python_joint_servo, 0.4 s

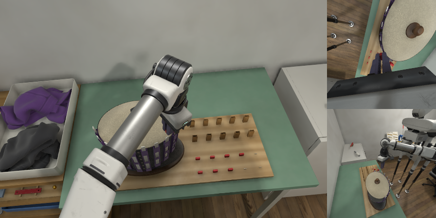R joints -86 106 76 118 76 94 22, 627 182 293, 6 8 -99, 83 55 10, 6. Torso joints 690. Base. Camera 258 189 868, 61 0 -79, -7 -100 -6
arm.servo_j([-1.496, 1.842, 1.330, 2.054, 1.320, 1.643, 0.388])
arm.gripper.move(0.006)
torso.move(0.690)
base.move(0.000, 0.000, 0.000)

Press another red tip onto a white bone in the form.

arm.servo_j([-1.492, 1.805, 1.393, 2.073, 1.375, 1.604, 0.373])
arm.gripper.move(0.000)
